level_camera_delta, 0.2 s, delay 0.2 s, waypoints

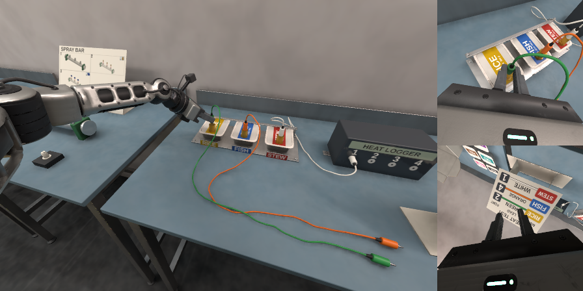R 505 80 -154, 62 42 66, -71 66 25, 32. L -33 318 572, 67 63 40, 51 1 -86, 14. Base. Head 17 38. Camera 422, 0 61 79, 100 0 0

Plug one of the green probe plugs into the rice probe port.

R500500501 L500506500500500502486 B500500500
